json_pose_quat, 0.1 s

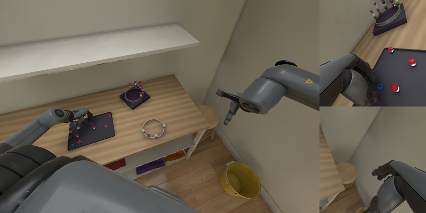R 520 -144 1074, 0 0 -100, 96 -28 0, 96, tips 17 -13 122, 29 106 123, 6 107 125, -18 107 121. L 342 605 828, -2 0 -100, -99 -16 2, 23, tips 17 -27 123, 25 -66 124, 6 -66 125, -13 -40 67. Camera 121 28 1500, 58 23 -78, 36 -93 0
{"right": {"position": [0.520, -0.144, 1.074], "rotation": [0.001, -0.799, -0.601, 0.000], "gripper": 0.096, "thumb": [0.017, -0.013, 0.122], "index": [0.029, 0.106, 0.123], "middle": [0.006, 0.107, 0.125], "ring": [-0.018, 0.107, 0.121]}, "left": {"position": [0.342, 0.605, 0.828], "rotation": [0.006, 0.763, -0.647, -0.006], "gripper": 0.023, "thumb": [0.017, -0.027, 0.123], "index": [0.025, -0.066, 0.124], "middle": [0.006, -0.066, 0.125], "ring": [-0.013, -0.040, 0.067]}}

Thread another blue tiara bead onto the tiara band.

{"right": {"position": [0.520, -0.144, 1.073]}, "left": {"position": [0.343, 0.605, 0.827], "rotation": [0.006, 0.763, -0.647, -0.007], "thumb": [0.017, -0.026, 0.123], "ring": [-0.013, -0.040, 0.066]}}
